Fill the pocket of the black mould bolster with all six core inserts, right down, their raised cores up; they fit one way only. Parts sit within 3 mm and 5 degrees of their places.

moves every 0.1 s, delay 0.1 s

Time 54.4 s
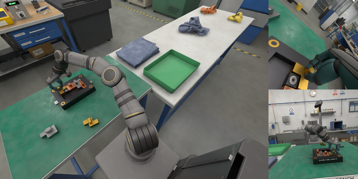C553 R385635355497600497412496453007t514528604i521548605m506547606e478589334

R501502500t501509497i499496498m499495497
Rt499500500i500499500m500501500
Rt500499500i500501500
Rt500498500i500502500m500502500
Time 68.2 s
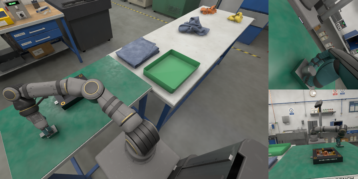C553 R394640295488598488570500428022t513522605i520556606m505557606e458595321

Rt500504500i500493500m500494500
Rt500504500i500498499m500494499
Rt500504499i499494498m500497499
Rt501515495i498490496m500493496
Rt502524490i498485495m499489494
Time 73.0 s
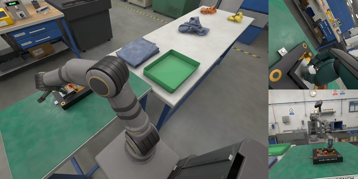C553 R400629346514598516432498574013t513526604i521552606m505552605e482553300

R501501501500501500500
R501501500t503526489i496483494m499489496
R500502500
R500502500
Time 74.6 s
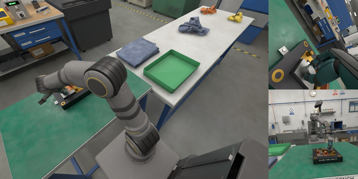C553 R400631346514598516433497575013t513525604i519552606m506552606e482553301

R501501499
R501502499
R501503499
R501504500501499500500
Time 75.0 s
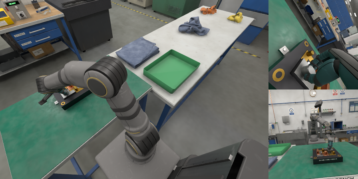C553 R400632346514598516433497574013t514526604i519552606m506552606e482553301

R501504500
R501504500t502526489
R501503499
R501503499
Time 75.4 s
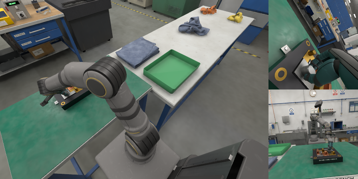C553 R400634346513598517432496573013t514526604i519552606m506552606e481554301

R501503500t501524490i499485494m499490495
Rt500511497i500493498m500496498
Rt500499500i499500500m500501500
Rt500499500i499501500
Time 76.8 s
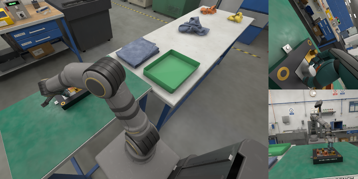C553 R400635346514598517432497573029t513518605i520560606m506560605e480554301

R501487500
R500475500
R502466500t500497500i500502500m500502501
R514460496496500503500t500494500i500505500m500505501
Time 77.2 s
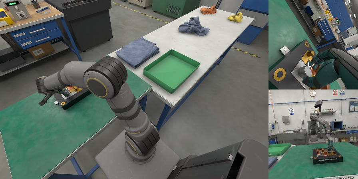C553 R400629346514598517432497573029t513519605i520561606m506561605e483553300

R527457491492500506500m500505500
R537457487489500509500
R538459486489500509500
R532467488490500508500
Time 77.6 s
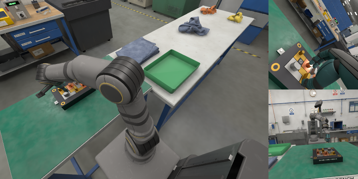C553 R410614342505600507432498573039t513513605i520565606m506565605e496546289

R523475491493500505500
R513486495495500503500
R506493499
hold
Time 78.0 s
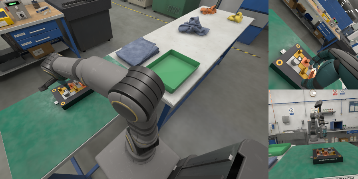C553 R416608339500600501432499573039t513513605i520565606m506566605e501545281

hold
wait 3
R501501501
hold
hold
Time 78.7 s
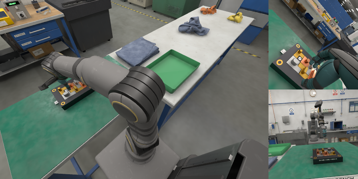C553 R416608339500600500432500574039t513513605i520565606m506566605e501545281

hold
hold
hold
hold
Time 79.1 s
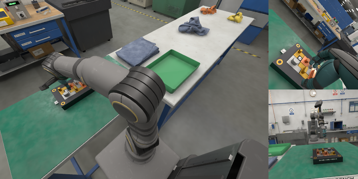C553 R416608339500600500432500574039t513513605i520565606m506566605e501545281

hold
hold
hold
hold
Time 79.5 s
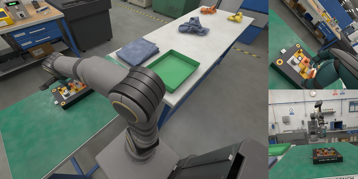C553 R416608339500600500432500574039t513513605i520565606m506566605e501545281

done
